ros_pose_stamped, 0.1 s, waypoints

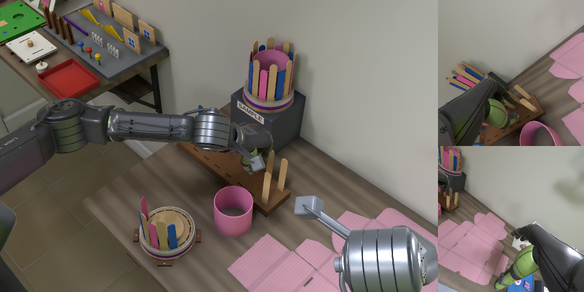R 453 -319 399, 0 0 -100, 100 0 0, 96, tips 15 -12 123, 21 106 124, 4 106 125, -13 107 122, -28 104 102. L 637 61 175, 10 0 -99, -99 1 -10, 9, tips 15 -30 124, 15 -64 126, 6 -44 74, -10 -40 66, -22 -39 60. Base. Camera 72 -393 1015, 48 49 -73, 71 -70 0
right_pose: {position: {x: 0.4530, y: -0.3194, z: 0.3991}, orientation: {x: 0.707, y: 0.707, z: -0.001, w: 0.000}}
right_gripper: {position: 0.0960}
right_thumb: {thumb_x: 0.0150, thumb_y: -0.0121, thumb_z: 0.1231}
right_index: {index_x: 0.0211, index_y: 0.1056, index_z: 0.1242}
right_middle: {middle_x: 0.0040, middle_y: 0.1063, middle_z: 0.1253}
right_ring: {ring_x: -0.0125, ring_y: 0.1067, ring_z: 0.1216}
right_little: {little_x: -0.0281, little_y: 0.1044, little_z: 0.1022}
left_pose: {position: {x: 0.6371, y: 0.0613, z: 0.1752}, orientation: {x: -0.701, y: 0.711, z: -0.035, w: 0.037}}
left_gripper: {position: 0.0086}
left_thumb: {thumb_x: 0.0149, thumb_y: -0.0301, thumb_z: 0.1243}
left_index: {index_x: 0.0154, index_y: -0.0637, index_z: 0.1257}
left_middle: {middle_x: 0.0061, middle_y: -0.0437, middle_z: 0.0741}
left_ring: {ring_x: -0.0096, ring_y: -0.0404, ring_z: 0.0660}
left_little: {little_x: -0.0216, little_y: -0.0389, little_z: 0.0599}
base: {forward: 0.0000, left: 0.0000, turn_left: 0.000}

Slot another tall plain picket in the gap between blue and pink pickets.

right_pose: {position: {x: 0.4520, y: -0.3191, z: 0.3989}, orientation: {x: 0.707, y: 0.707, z: -0.001, w: 0.000}}
left_pose: {position: {x: 0.6594, y: 0.0451, z: 0.1597}, orientation: {x: -0.737, y: 0.673, z: -0.032, w: 0.043}}
left_gripper: {position: 0.0080}
left_thumb: {thumb_x: 0.0148, thumb_y: -0.0302, thumb_z: 0.1243}
left_index: {index_x: 0.0153, index_y: -0.0635, index_z: 0.1257}
left_middle: {middle_x: 0.0065, middle_y: -0.0438, middle_z: 0.0738}
left_ring: {ring_x: -0.0097, ring_y: -0.0401, ring_z: 0.0656}
left_little: {little_x: -0.0215, little_y: -0.0389, little_z: 0.0600}
base: {forward: -0.0002, left: 0.0004, turn_left: 0.000}
